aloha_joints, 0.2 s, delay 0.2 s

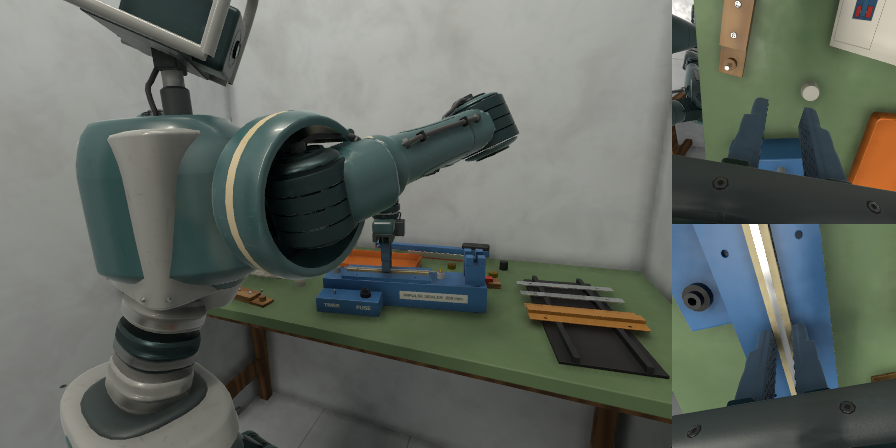R joints 104 18 -115 91 -76 70 -47, 467 -52 92, 0 0 -100, 91 42 0, 15. L joints 132 57 -126 128 -72 79 -18, 348 231 188, 0 1 -100, 99 17 0, 28. Torso joints 360. Base. Camera -208 -492 391, 73 65 -23, 65 -76 -6
[2.312, 0.996, -2.193, 2.230, -1.251, 1.376, -0.321, 0.25, 1.817, 0.310, -2.007, 1.594, -1.330, 1.219, -0.818, 0.14, 0.360, 0.000, 0.000, 0.000]

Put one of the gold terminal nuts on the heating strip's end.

[2.312, 0.996, -2.193, 2.230, -1.251, 1.376, -0.321, 0.25, 1.847, 0.318, -1.985, 1.603, -1.306, 1.252, -0.820, 0.14, 0.360, 0.000, 0.000, 0.000]
